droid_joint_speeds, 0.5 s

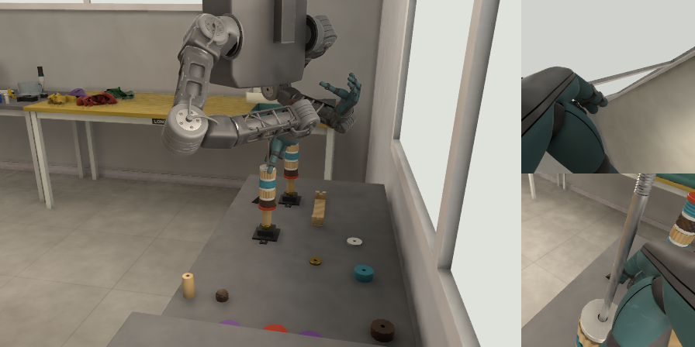R joints 38 42 -78 128 87 -91 -51, 151 -102 250, -24 -30 -93, -77 64 -1, 69, tips 15 -11 123, 15 103 125, 7 44 74, -10 40 66. L joints -53 5 6 134 148 -71 -20, 204 151 492, -18 -76 63, -96 -2 -29, 96, tips 15 12 123, 21 -106 124, 4 -106 125, -13 -107 122. Torso joints 497. Base. Camera 1085 -1022 695, -68 65 -34, 69 73 1

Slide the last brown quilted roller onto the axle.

[0.04, -0.09, 0.07, -0.13, 0.06, 0.01, 0.06, 0.51, 0.000, 0.036, 0.004, 0.000, -0.031, 0.005, 0.000, 0.000, 0.000, 0.000, 0.000, 0.000, 0.00, 0.00, 0.00, 0.00, 0.00, 0.00, 0.00, 0.00, 0.000, 0.000, 0.000, 0.000, 0.000, 0.000, 0.000, 0.000, 0.000, 0.000, 0.000, 0.000, 0.000, 0.000, 0.000, 0.000]
